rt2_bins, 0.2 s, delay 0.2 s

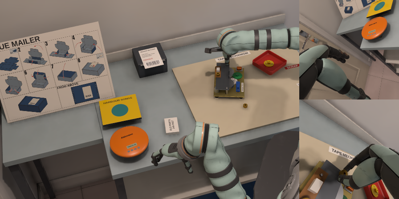R 409 -515 69, -1 0 -100, 16 -99 0, 4, tips 14 27 104, 13 50 105, 6 38 52. L 391 102 194, 0 0 -100, -100 0 0, 81, tips 13 10 103, 18 -89 104, 3 -89 105. Base. Camera 83 775 1222, 33 -62 -71, -92 -39 -8

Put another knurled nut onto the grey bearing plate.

0 128 129 127 128 127 195 230 128 127 128 128 129 128 128 128 128 128 128 128 128 128 128 0 128 128 128 128 128 128 128 128 128 128 128 128
